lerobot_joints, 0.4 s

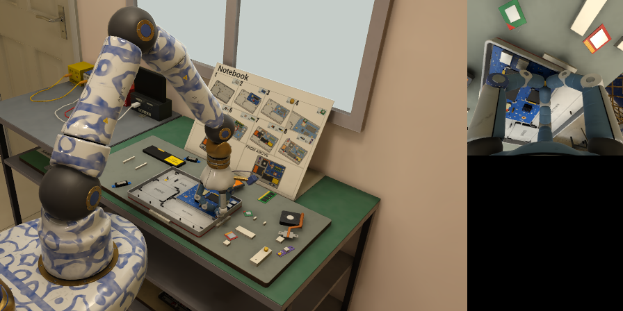R joints -18 35 -28 118 27 33 154, 460 -46 34, 0 -2 -100, -100 6 0, 5, tips 0 -10 132, 8 6 133, -10 6 132. Torso joints 519. Base. Camera -360 -677 812, 70 51 -50, 61 -79 7
{"j1.pos": -17.8, "j2.pos": 34.9, "j3.pos": -28.1, "j4.pos": 118.2, "j5.pos": 27.0, "j6.pos": 32.8, "j7.pos": 154.3, "grip.pos": 4, "thumb_x.pos": 0.0, "thumb_y.pos": -10.0, "thumb_z.pos": 132.4, "index_x.pos": 8.1, "index_y.pos": 5.8, "index_z.pos": 132.5, "middle_x.pos": -10.0, "middle_y.pos": 5.8, "middle_z.pos": 132.3, "t1.pos": 518.9, "forward.pos": 0.0, "left.pos": 0.0, "turn_left.pos": 0.0}

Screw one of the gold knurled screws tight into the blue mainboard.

{"j1.pos": -18.7, "j2.pos": 35.2, "j3.pos": -28.9, "j4.pos": 118.1, "j5.pos": 27.8, "j6.pos": 33.1, "j7.pos": 156.8, "grip.pos": 3, "thumb_x.pos": 0.0, "thumb_y.pos": 3.1, "thumb_z.pos": 122.3, "index_x.pos": -9.8, "index_y.pos": -6.1, "index_z.pos": 114.6, "middle_x.pos": 10.1, "middle_y.pos": -5.1, "middle_z.pos": 114.3, "t1.pos": 518.9, "forward.pos": 0.0, "left.pos": 0.1, "turn_left.pos": 0.0}
